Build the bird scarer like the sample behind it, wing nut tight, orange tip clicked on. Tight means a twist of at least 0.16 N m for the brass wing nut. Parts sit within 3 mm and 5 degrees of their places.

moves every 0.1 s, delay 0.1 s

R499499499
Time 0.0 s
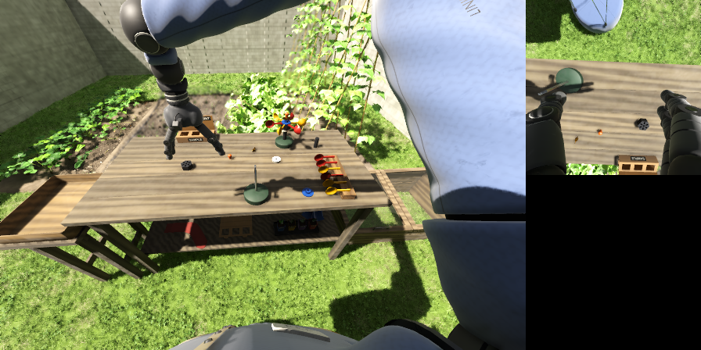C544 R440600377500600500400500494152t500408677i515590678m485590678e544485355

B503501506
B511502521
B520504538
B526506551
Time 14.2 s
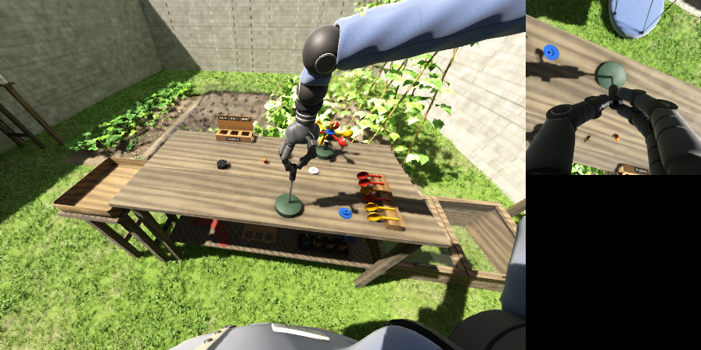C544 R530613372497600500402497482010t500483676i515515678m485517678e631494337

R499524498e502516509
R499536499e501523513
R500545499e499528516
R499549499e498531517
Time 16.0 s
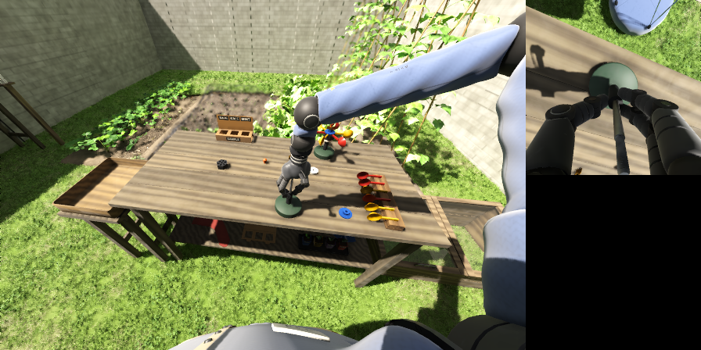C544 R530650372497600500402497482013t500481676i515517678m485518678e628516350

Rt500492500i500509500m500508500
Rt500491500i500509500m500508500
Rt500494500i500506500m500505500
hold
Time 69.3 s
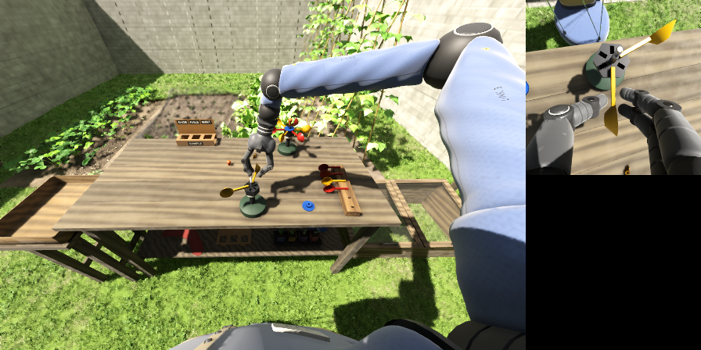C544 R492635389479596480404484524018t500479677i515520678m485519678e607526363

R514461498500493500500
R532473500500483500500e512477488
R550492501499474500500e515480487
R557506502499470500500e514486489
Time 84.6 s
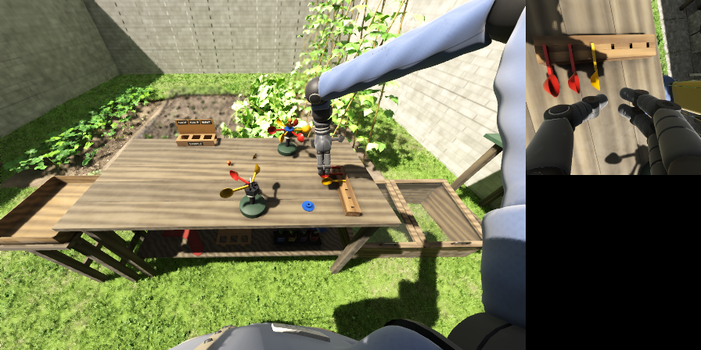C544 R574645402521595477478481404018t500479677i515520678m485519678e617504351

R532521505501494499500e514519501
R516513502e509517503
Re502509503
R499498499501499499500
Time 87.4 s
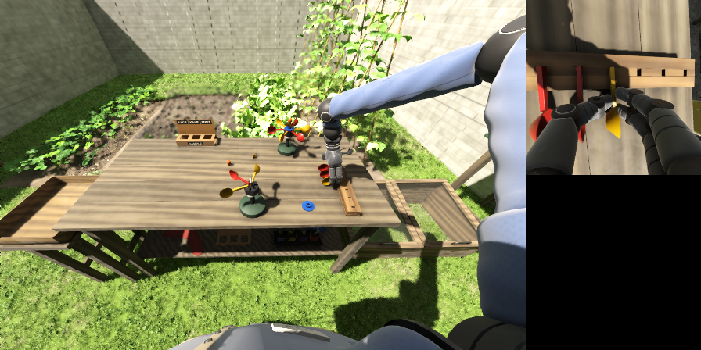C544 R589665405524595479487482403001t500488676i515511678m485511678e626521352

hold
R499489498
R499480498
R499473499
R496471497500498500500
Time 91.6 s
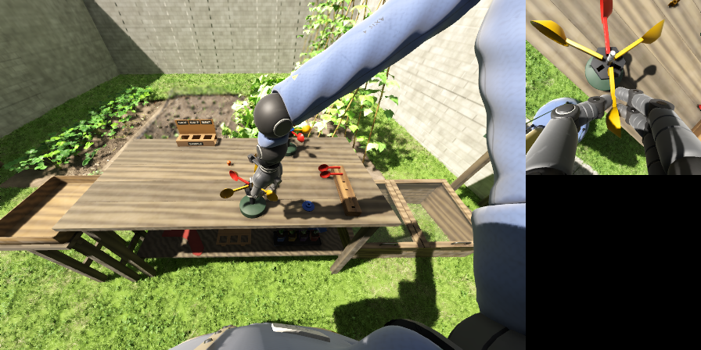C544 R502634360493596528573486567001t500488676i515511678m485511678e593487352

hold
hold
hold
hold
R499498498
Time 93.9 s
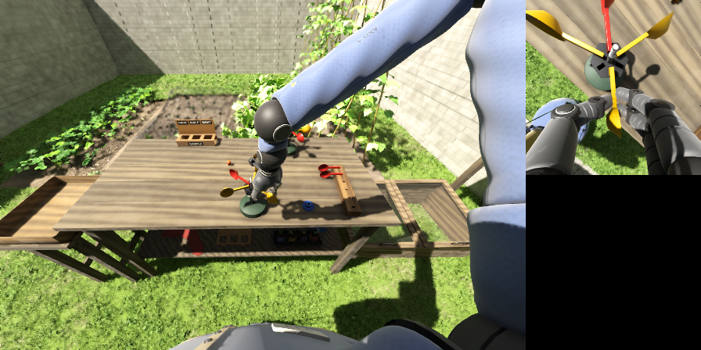C544 R502637360493596528573486566001t500489676i515512678m485512678e592490355

Rt500496500i500503500m500503500
Rt500496500i500504500m500504500
Rt500493500i500506500m500506500
R499498499500500499500t500494501
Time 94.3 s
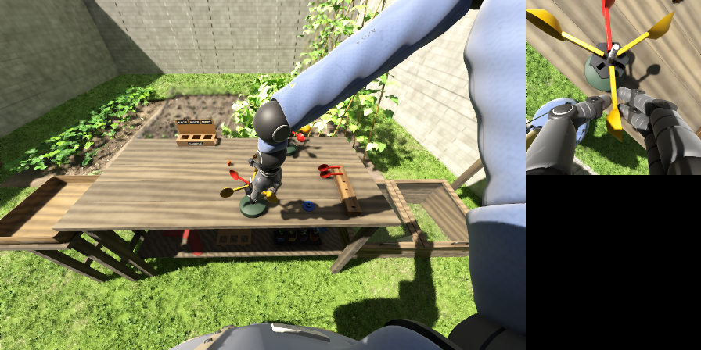C544 R502638360493596528573486566008t500485676i515515678m485515678e592491354

Rm500503500
hold
hold
hold
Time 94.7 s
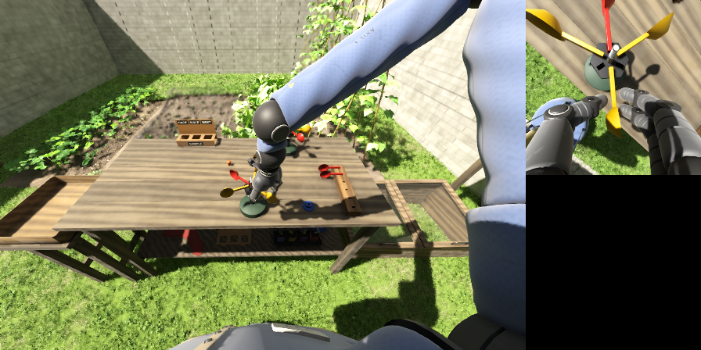C544 R502638360494596528573485567018t500479677i515519678m485520678e591491355

R499487498
R500474499500501500500
R506463503500506500500e518477480
R515461509500513500500e521475477
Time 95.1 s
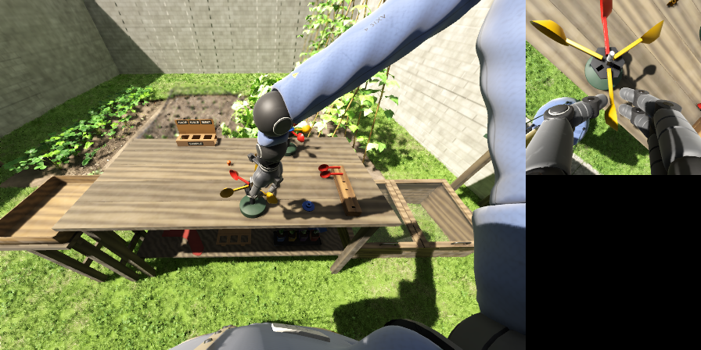C544 R503631360494596528574485565018t500479677i515520678m485520678e593487352

R531474521500525500500e521484482
R545492530500537499500e519498492
R551507534500542499500e515509500
R551515535501541499500e512514504
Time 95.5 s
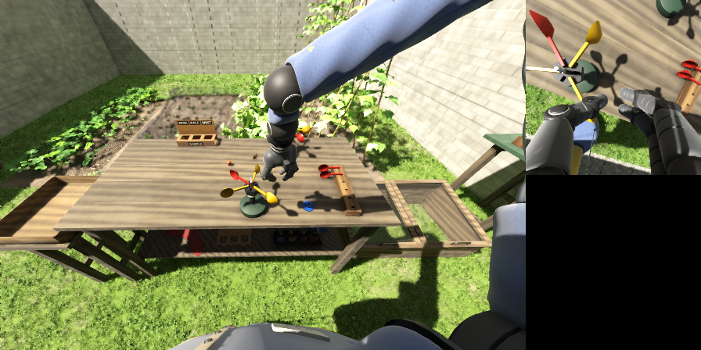C544 R518623371506596527595486529018t500479677i515520678m485520678e602480345

R550518534501541498500e511518508
R550519532501541498500e511522509
R550519533501541498500e512523509
R551520533500541498500e513525510
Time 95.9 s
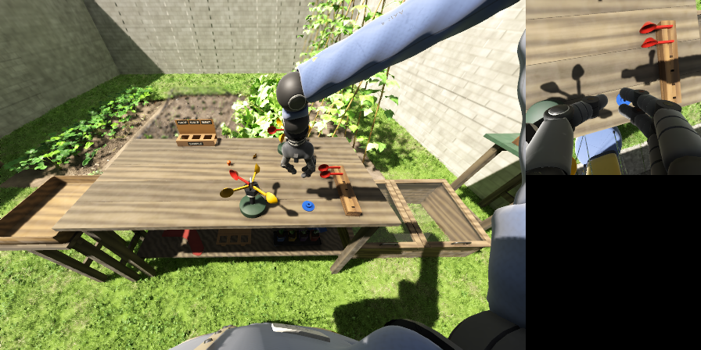C544 R540631385522596519594485469018t500479677i515520678m485520678e608487346

R551520534500541498500e513527510
R552520534500541498500e513529510
R552519534501541498500e514530509
R552519534501541498500e513531509
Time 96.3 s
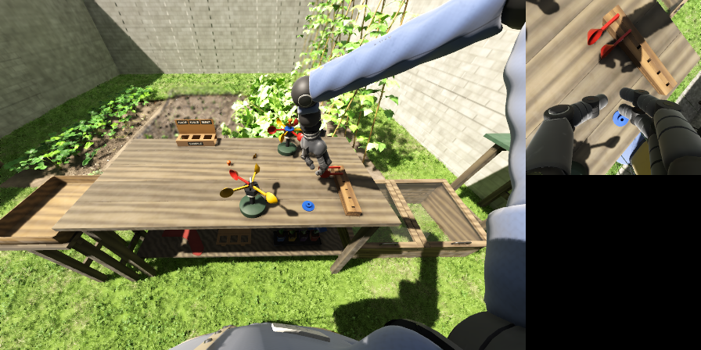C544 R563640400530595501558482420018t500479677i515520678m485520678e614497349

R552520533500540499500e512533509
R551520532500539499500
R542521527500532499500
R530521519501523499500
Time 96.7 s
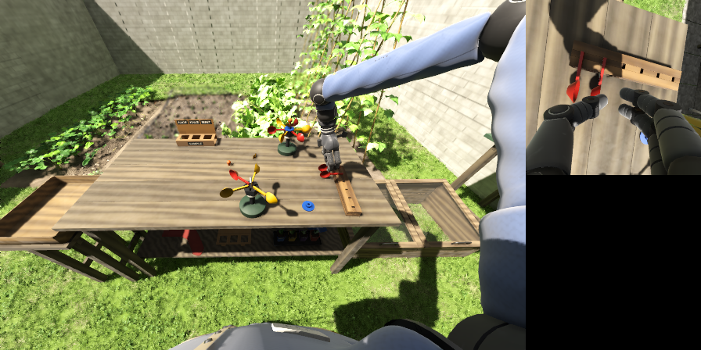C544 R585649414526595482503481402018t500479677i515520678m485520678e619510352

R515512509501512498500
R504503502501504499500
hold
hold
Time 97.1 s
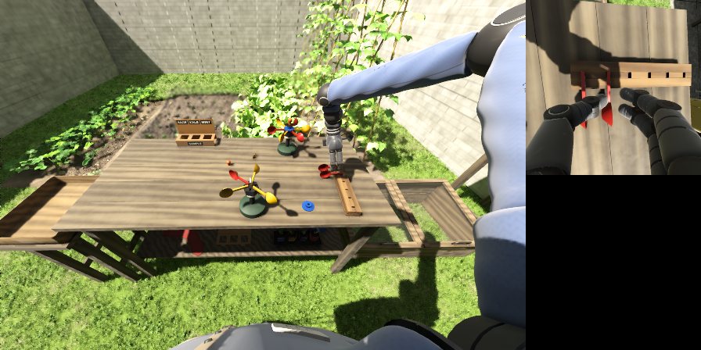C544 R591654418523595479487481403018t500479677i515520678m485520678e621518354

hold
R498513499500499500500
R498526499
R498526499500499499500
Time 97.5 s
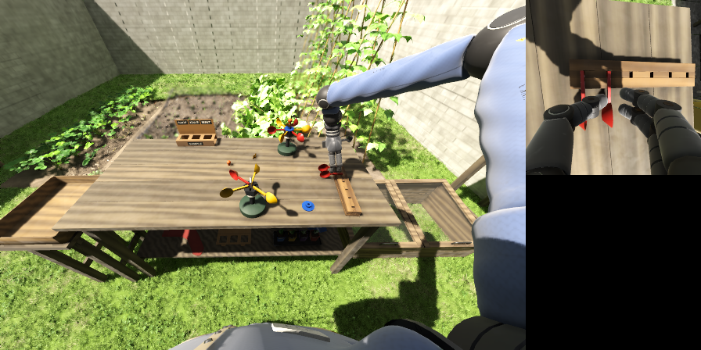C544 R590658418523595479488481403018t500479677i515520678m485520678e621519355

R498517500
R499507499
hold
hold
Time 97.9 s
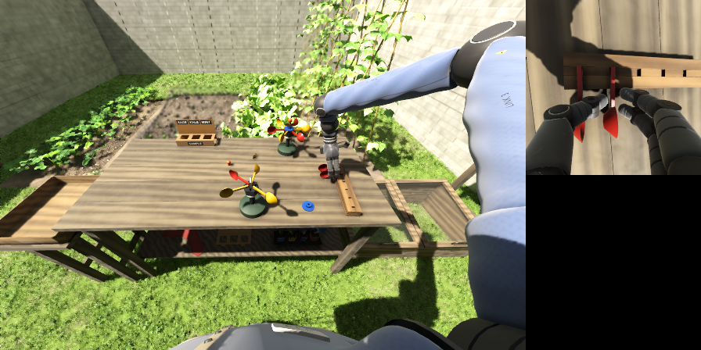C544 R590665418524595479488481402018t500479677i515520678m485520678e620525357

hold
Rt500504500i500497500m500496500
Rt500505500i500496500m500495500
Rt500505500i500496500m500495500
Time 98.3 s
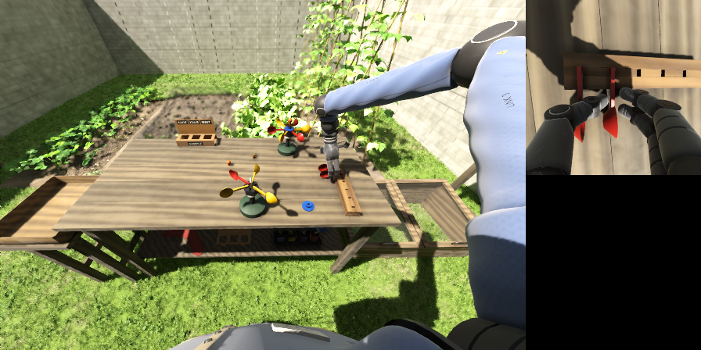C544 R590665418524595479488482402015t500481677i515518678m485518678e620525357

R499498499t500505500i500496500m500495500
Rt500505500i500496500m500495500
Rt500505500i500496500m500495500
Rt500501500i500496500m500498500
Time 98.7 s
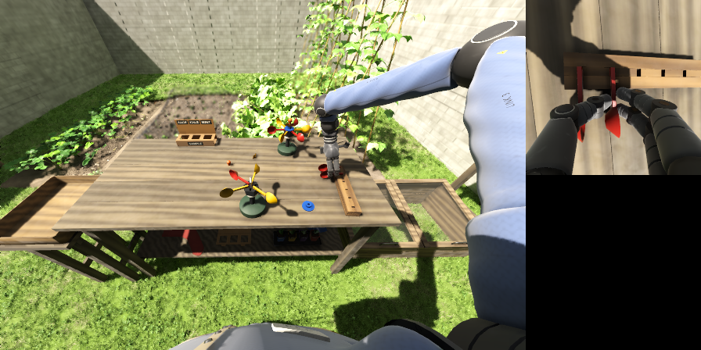C544 R590664418524595479488482402004t500486677i515514678m485513679e620525357

Ri500499500m500500499
Rt500506497i500497499m500495498
Rt500512495i500494497m500491497
Rt500515493i500491496m500488495
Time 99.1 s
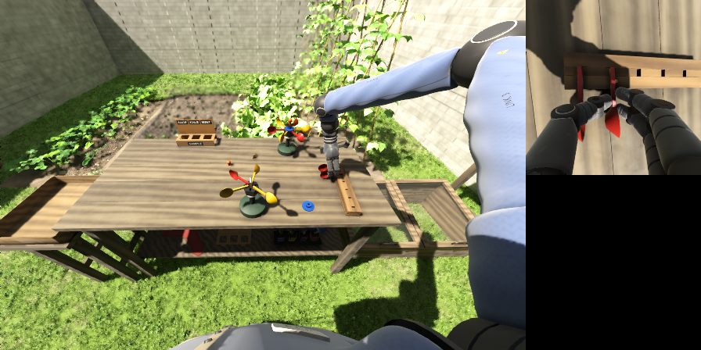C544 R590664418524595479488482402003t500487677i515512678m485512678e620524357

Ri500491496
Ri500491496
hold
hold
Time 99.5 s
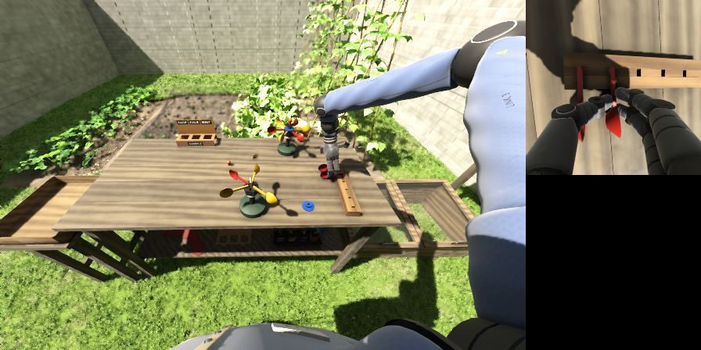C544 R590664418524595479488482402000t500489676i515512677m485511678e620525357

R499489499e498496500
R499480499e498489498
R498473499
R496470496500499500500
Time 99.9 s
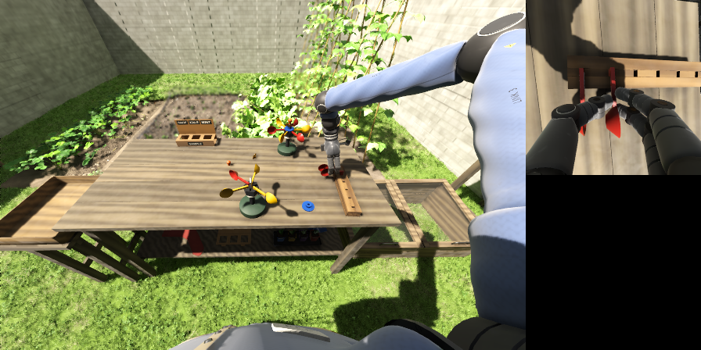C544 R590660418524595479488482402000t500489676i515512677m485511678e620522356

R482469488500494500500
R465470478500488500500
R454471472500484500500e488476497
R452473470500483500500e485476498
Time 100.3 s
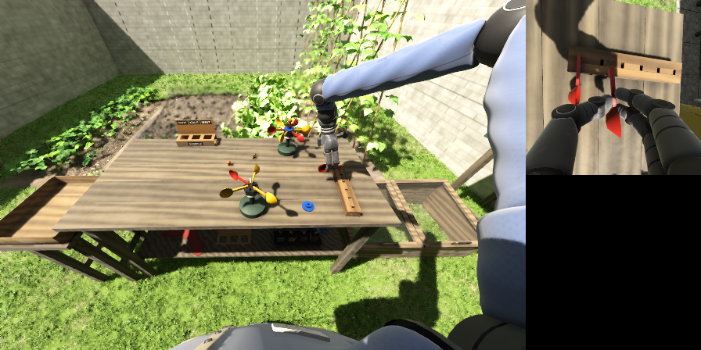C544 R580647412526595483500482402000t500489676i515512677m485511678e620513353

R451475469500483500500e483479499
R451476469499483500500e482481500
R452475469499483501500e480481500
R451475469499483501500e476477499
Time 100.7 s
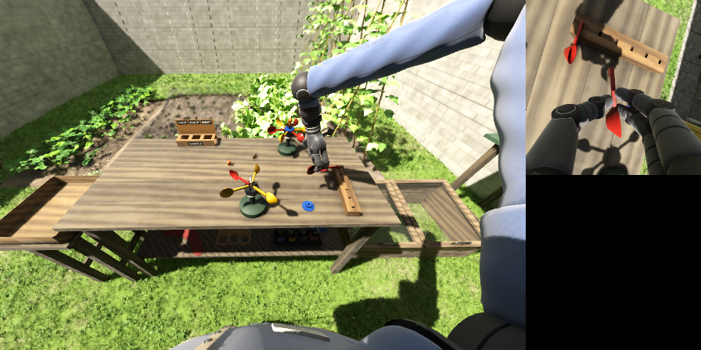C544 R560636399530595491526483405000t500489676i515512677m485511678e613502352

R451475468499483501500e465465495
R450475468499483501500e463465494
R450475468500483501500e468474495
R450477469500483501500e472481497
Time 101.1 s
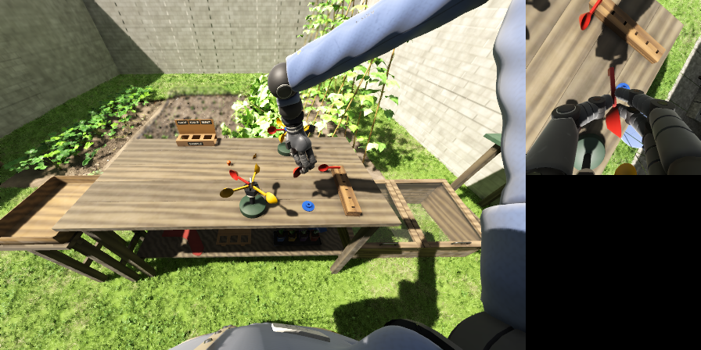C544 R540626386531595499550483415000t500489676i515512677m485511678e600487350

R450480469499483501500e470483498
R449483468499482501500
R448486467499482501500
R447489466499482501500
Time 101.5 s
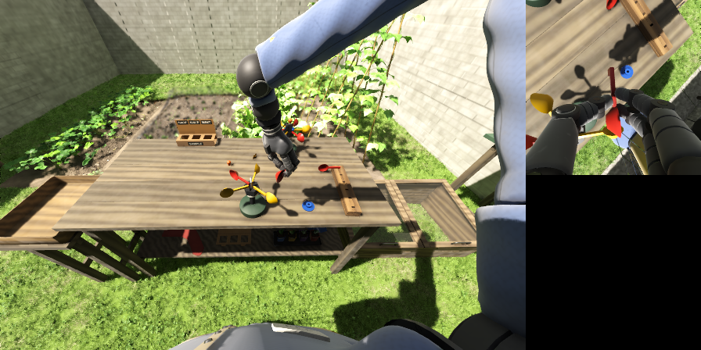C544 R518618372529595508571484431000t500489676i515512677m485511678e585478348

R447491466499482501500e460489498
R448492467500481501500
R448493467500481501500
R451498468499483501500
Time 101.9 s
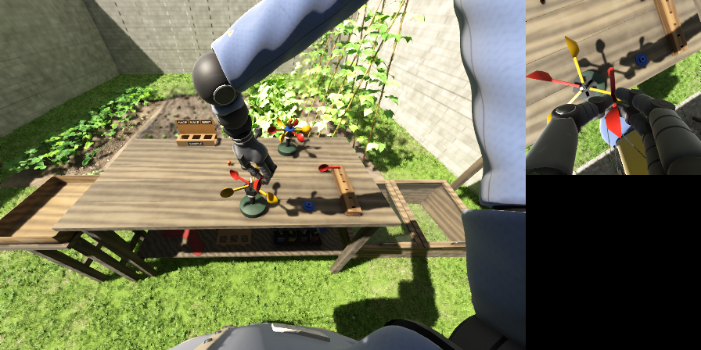C544 R496615358525595515587484454000t500489676i515512677m485511678e568472347

R466516479499488500500e467509508
R484534492499494500500e476521516
R496538503e489526519
R500530508500500501500e496523516
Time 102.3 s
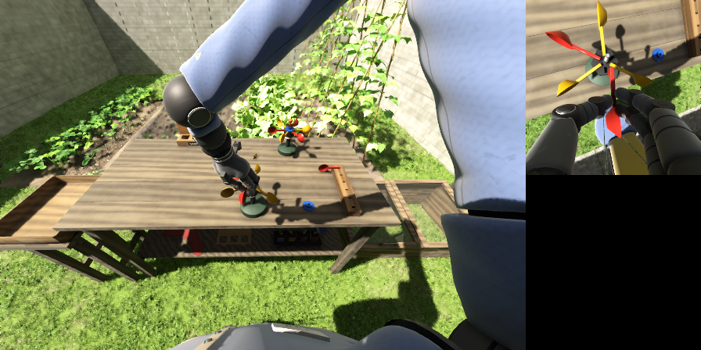C544 R485624352523596518593483468000t500489676i515512677m485511678e552476350

R501515506
hold
hold
hold
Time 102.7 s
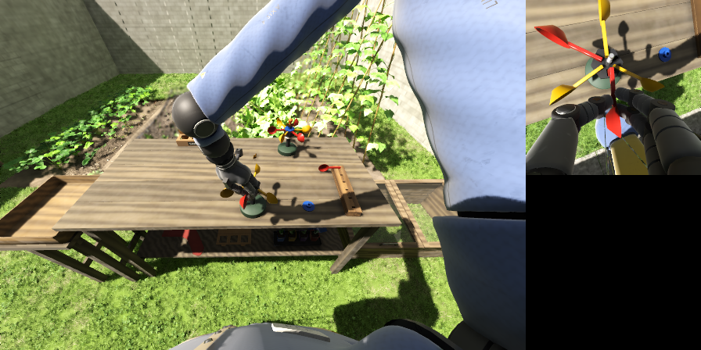C544 R485630354523596518593484467000t500489676i515512677m485511678e550481353

R499500500
hold
R499500500
hold
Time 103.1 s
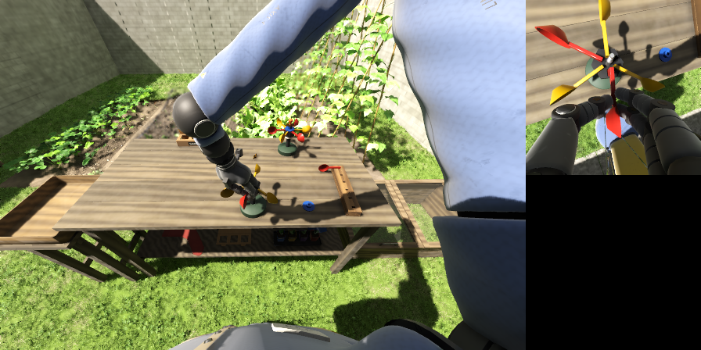C544 R485630354523596518593484467000t500489676i515512677m485511678e550482353

R499499499
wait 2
R500503499500499500500
R500506500500498500500
R499507500500498500500
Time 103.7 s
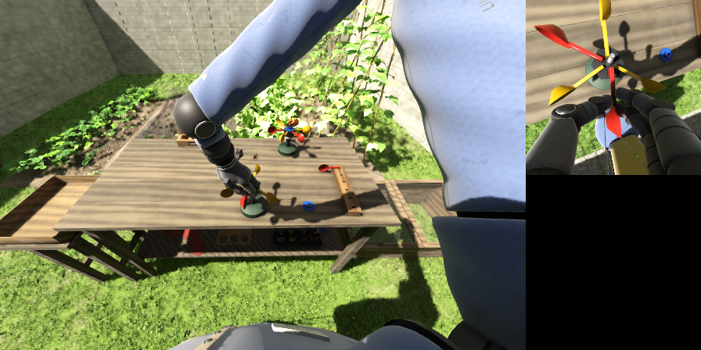C544 R485632354522596518594484468000t500489676i515512677m485511678e550482354

R499506499
R499504498
R499501499
hold
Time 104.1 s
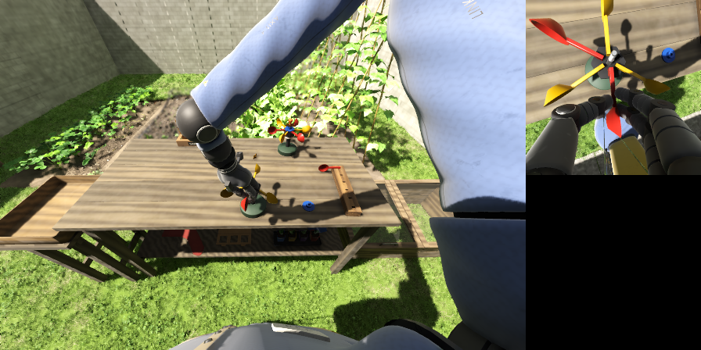C544 R485634354522596518594484470000t500489676i515511677m485511678e550484355

hold
hold
hold
R499498498
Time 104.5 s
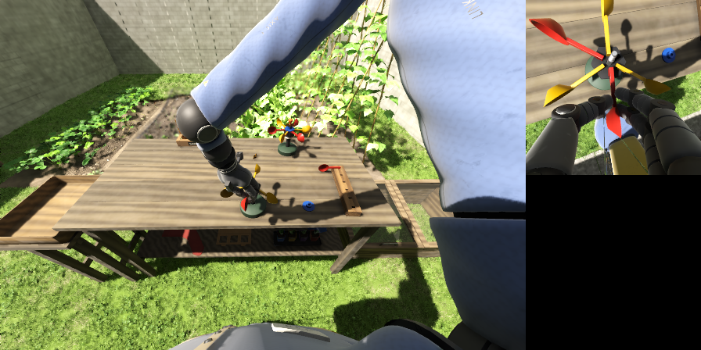C544 R485634354522596518594484470000t500489676i515511677m485511678e550484355

hold
R499498498
hold
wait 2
R499504499
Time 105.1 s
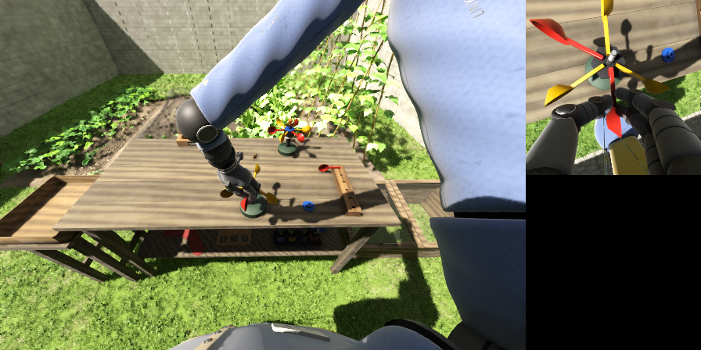C544 R485634354522596518594484470000t500489676i515511677m485511678e550484355

R499509499
R499510499
R499507499
R499504499
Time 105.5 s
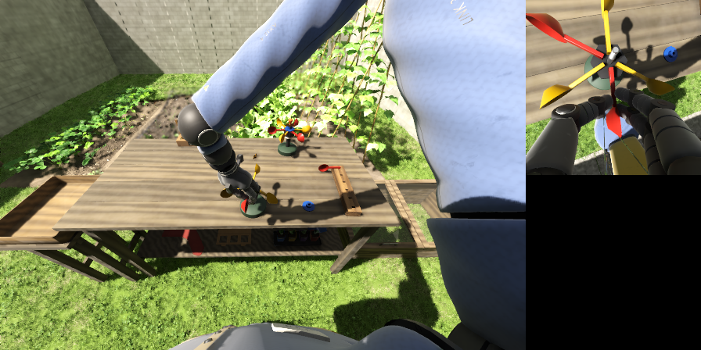C544 R485637354522596518594484470000t500489676i515511677m485511678e549486356

hold
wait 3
Rt500509496i500493497m500492497
Rt500503499i500498499m500497499
Rt500499500i500501500m500501500
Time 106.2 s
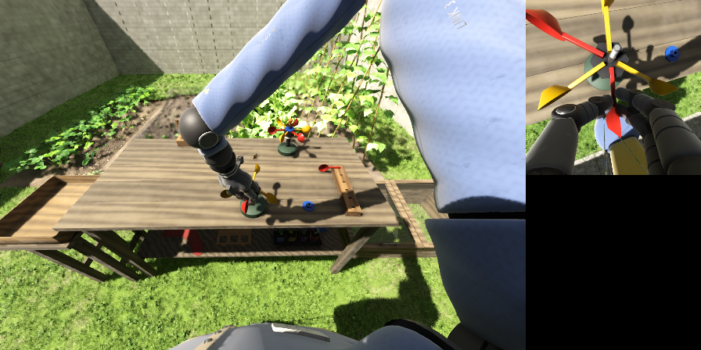C544 R485638354522596518594484470000t500489676i515511677m485512678e548487357

Rt500498500i500502500m500502500
Rt500497500i500503500m500503500
Rt500496500i500504500m500504500
Rt500493500i500506501m500506500
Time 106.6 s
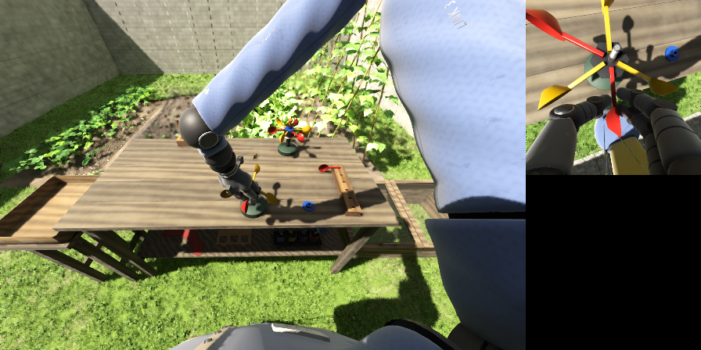C544 R485638354522596518594484470006t500485676i515514677m485515678e548487357

Ri500504501
hold
Ri500501500m500501500
Ri500501500
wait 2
R499487499
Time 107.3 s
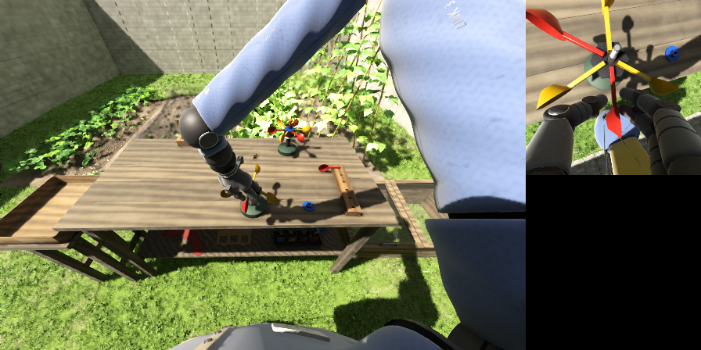C544 R485638354522596518594484470018t500479676i515519678m485520678e548487357

R500473499e510482489
R504459502500502500500e519473483
R511452508500505500500e528471481
R527462520500510500500e539481487
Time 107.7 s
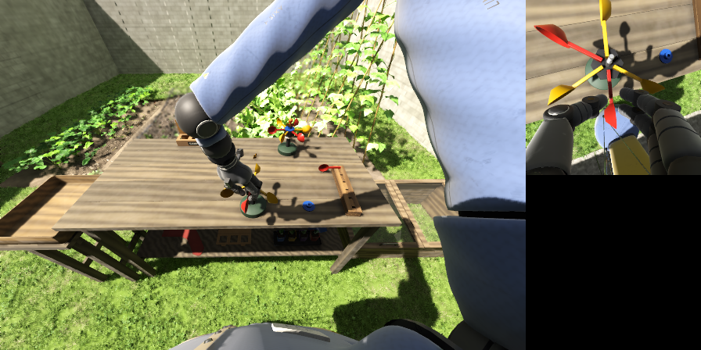C544 R486628354522596518594484469018t500479676i515519678m485520678e553480352

R542478531500516499500e545494495
R549497536499519499500e544507502
R550509536500519499500e540515506
R549515536500518499500e536519508
